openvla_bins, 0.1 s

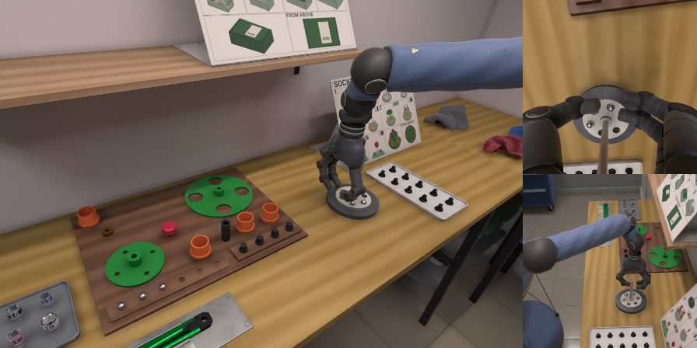R 210 48 889, -5 83 55, -42 -52 74, 27, tips 0 -26 159, 15 23 160, -15 24 160. Base. Camera 574, 6 -83 -55

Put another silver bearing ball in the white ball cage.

116 127 117 129 114 119 47 128 128 128 128 128 128 128 128 128 128 128 128
